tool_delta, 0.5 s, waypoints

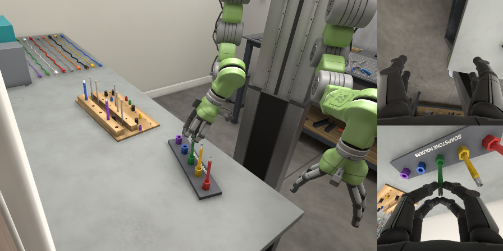R 47 531 764, -42 91 -2, 5 0 -100, 6, tips 18 -10 147, 18 12 147, -18 5 146, -18 -7 146. L 379 494 469, 0 100 0, -76 0 65, 126, tips 18 74 147, 18 -74 147, -18 -74 147, -18 74 147. Base. Camera 670, 4 54 84, 100 -8 0

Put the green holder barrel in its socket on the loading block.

R501500503500500500494t500503499i500496499m500497499r500503499 L500500500500500500500 B500500500
